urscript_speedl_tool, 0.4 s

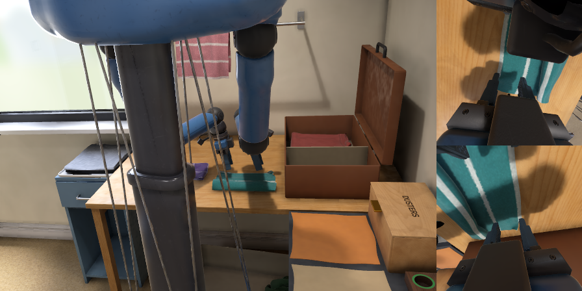R 121 698 1442, 25 97 -7, 16 2 99, 43. L -9 698 1465, 19 98 -6, -17 -3 -99, 43. Base. Camera 1516, -3 38 92, 100 8 0

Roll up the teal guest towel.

speedl(in_tool([0.012, 0.035, 0.040, 0.00, 0.00, 0.00]), a=5) # right
rq_move(139) # right
speedl(in_tool([-0.008, -0.036, 0.038, 0.00, 0.00, 0.00]), a=5) # left
rq_move(139) # left
set_base([0.000, 0.000, 0.000])
